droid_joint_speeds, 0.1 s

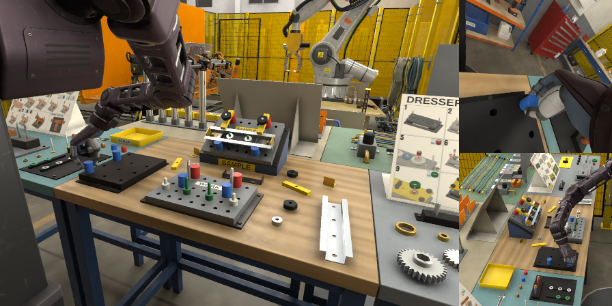R joints 56 -12 -95 65 92 -60 -65, 300 237 50, 0 -1 -100, -70 71 -1, 18, tips 12 20 105, 20 52 105, 5 50 106, -8 34 53, -17 33 48. Torso joints 797. Base. Camera -230 -433 366, 87 36 -34, 39 -92 2

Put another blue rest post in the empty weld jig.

[0.25, 0.28, 0.11, 0.69, -0.03, -0.12, 0.46, 0.96, 0.000, 0.000, 0.000, 0.000, 0.000, 0.000, 0.000, 0.000, 0.000, 0.001, -0.001, -0.015, 0.000, 0.000, 0.000, 0.000, 0.000, 0.000, 0.00]
